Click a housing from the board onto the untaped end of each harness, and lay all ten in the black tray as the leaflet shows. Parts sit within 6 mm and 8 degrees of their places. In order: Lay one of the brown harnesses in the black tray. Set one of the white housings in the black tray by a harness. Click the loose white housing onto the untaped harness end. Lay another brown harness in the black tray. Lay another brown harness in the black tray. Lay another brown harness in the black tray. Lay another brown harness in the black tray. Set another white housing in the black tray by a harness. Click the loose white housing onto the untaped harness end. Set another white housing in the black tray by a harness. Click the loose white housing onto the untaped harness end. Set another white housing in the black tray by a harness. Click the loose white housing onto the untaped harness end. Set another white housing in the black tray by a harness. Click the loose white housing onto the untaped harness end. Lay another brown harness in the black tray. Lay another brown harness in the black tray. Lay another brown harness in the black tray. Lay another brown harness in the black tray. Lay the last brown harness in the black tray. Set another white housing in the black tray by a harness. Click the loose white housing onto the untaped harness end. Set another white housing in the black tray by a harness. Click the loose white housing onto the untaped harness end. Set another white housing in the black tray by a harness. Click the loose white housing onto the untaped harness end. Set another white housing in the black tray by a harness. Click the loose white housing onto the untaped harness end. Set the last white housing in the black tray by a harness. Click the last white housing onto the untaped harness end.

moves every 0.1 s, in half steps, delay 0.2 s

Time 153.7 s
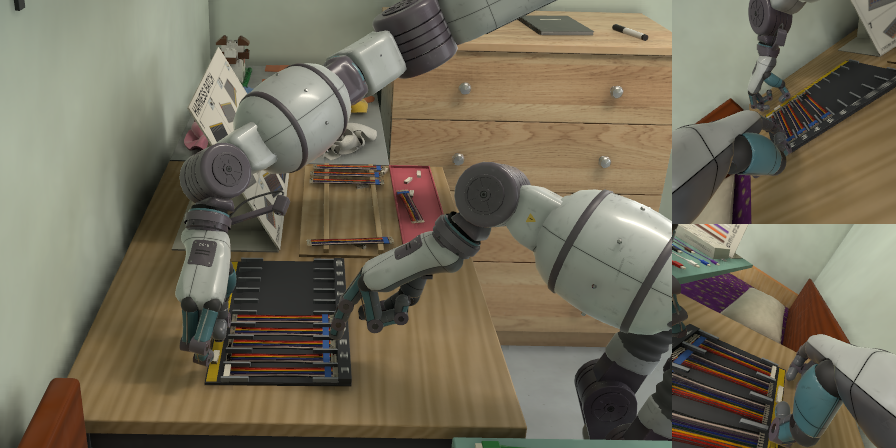C525 R460669505500600496480496402024t524527634i525589635m509554593e536580609 L522659501501600500600499502000t544404617i540364650m507450581e644623437

R510496500500546500500e497490533 L496512499
R511500499501546498500e510518526 L496508499
R510502497501548498500e524544518 L497506500
R507500498503552500500e527550511 L497504500
R507500501503556500500
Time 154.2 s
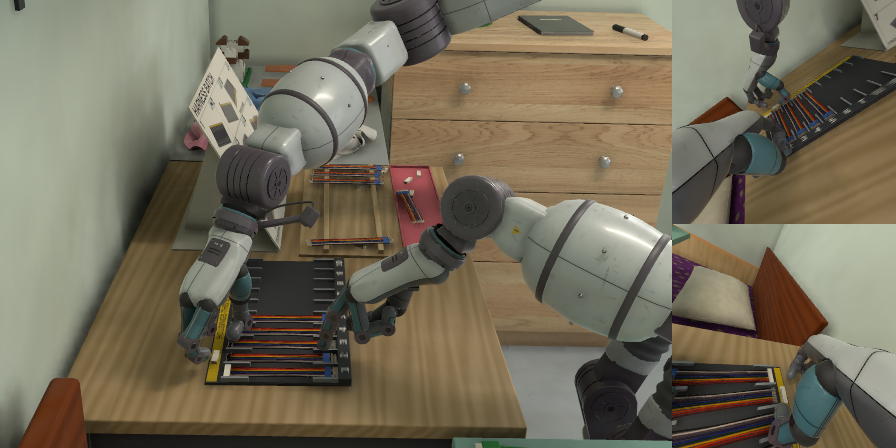C525 R462669506499600497443497418026t524526633i525591635m509554593e535577619 L519663501501600500600499502000t544404617i540364650m507450581e641625439

R507500501503562500500
R507500501502568501500
R508500499503568500500e521534466
R510502500503562500500
R506500499504546501500
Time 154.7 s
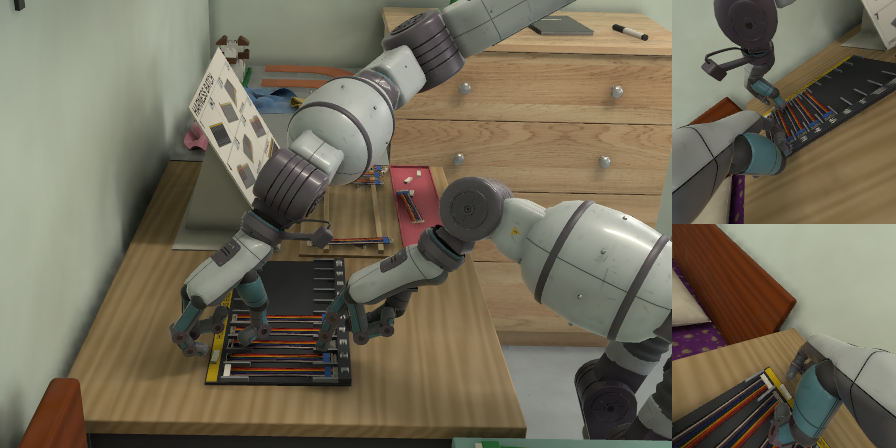C525 R464668506499600498409499459026t524526633i525591635m509554593e541589619 L519663502501600500600499502000t544404617i540364650m507450581e641625439

R506506502504532498500 L500502500
R503502500503518500500
R502500501503510500500
hold
hold
